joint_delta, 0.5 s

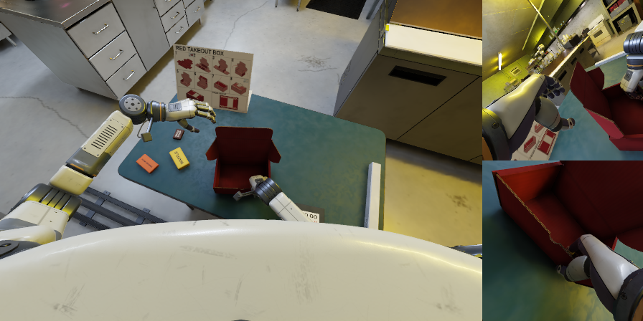R joints -4 12 -38 94 -6 -60 31, 369 -61 768, -18 -3 -98, 96 19 -19, 0, tips 15 39 124, 19 53 125, 5 50 123, -12 45 119, -27 51 109. L joints 28 41 -34 89 110 -56 -72, 540 133 1037, 14 -51 -85, -20 83 -53, 63, tips 15 -8 124, 21 -85 125, 4 -86 125, -13 -86 122, -27 -88 109. Torso joints 871. Base. Head 0 62. Camera 114 0 1563, 47 0 -88, 0 -100 0

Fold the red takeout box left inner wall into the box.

R499500499493500501500500t501525488i501486494m500497499r501497499l500500500 L577395416492434536582499t500499500i500500500m500499500r500500500 T499 B500500500
